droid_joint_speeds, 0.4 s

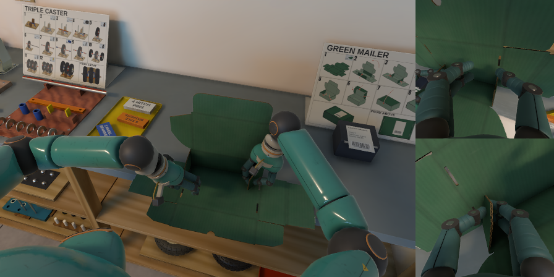R joints 65 47 -38 82 73 -95 -31, 547 -209 894, 3 18 -98, 35 92 18, 0, tips 0 -4 142, 12 10 147, -12 8 145. L joints 71 34 -57 115 50 -86 -3, 447 -27 918, 38 -29 -88, 5 95 -29, 38, tips 0 28 145, 12 -27 147, -12 -27 147. Torso joints 472. Base. Camera 3 -207 1551, 71 19 -68, 28 -96 2

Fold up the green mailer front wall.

[0.00, 0.00, 0.00, 0.00, 0.00, 0.00, 0.00, 1.00, 0.000, 0.000, 0.000, 0.000, 0.000, 0.000, 0.000, 0.000, 0.000, -0.16, -0.26, 0.06, 0.09, -0.29, -0.13, 0.77, 0.68, 0.000, 0.000, 0.000, 0.000, 0.000, 0.000, 0.000, 0.000, 0.000, 0.000, 0.000, 0.000, 0.000]
